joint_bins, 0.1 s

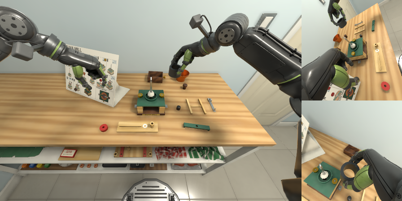R joints 93 45 -69 97 83 -70 54, 548 -117 251, -5 43 -90, 99 13 1, 52, tips 15 13 124, 24 80 126, 7 80 125, -10 42 56, -22 42 51. L joints 103 63 -76 106 115 -77 -17, 430 211 244, 0 0 -100, -43 90 0, 22, tips 15 -21 125, 15 -73 126, 7 -43 74, -10 -40 66, -21 -39 59. Torso joints 405. Base. Head 0 46. Camera 104 0 495, 70 0 -72, 0 -100 0

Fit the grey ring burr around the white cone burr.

131 117 127 125 127 127 131 100 128 128 128 128 128 128 128 128 128 128 128 128 128 128 128 127 128 128 129 128 129 128 59 128 128 128 128 128 128 128 128 128 128 128 128 128 128 128 129 128 128 128 128 128
